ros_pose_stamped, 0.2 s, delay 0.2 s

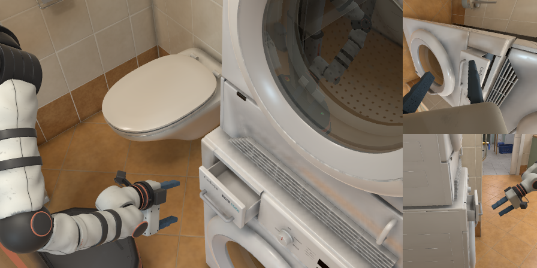R 304 -294 808, 82 8 -57, 48 44 76, 87. Camera -31 -830 1776, 40 49 -77, 76 -65 -2
pose: {position: {x: 0.3039, y: -0.2940, z: 0.8080}, orientation: {x: 0.453, y: 0.761, z: 0.277, w: 0.374}}
gripper: {position: 0.0874}

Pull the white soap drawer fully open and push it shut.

pose: {position: {x: 0.3129, y: -0.3401, z: 0.8010}, orientation: {x: 0.606, y: 0.563, z: 0.281, w: 0.486}}
gripper: {position: 0.0423}
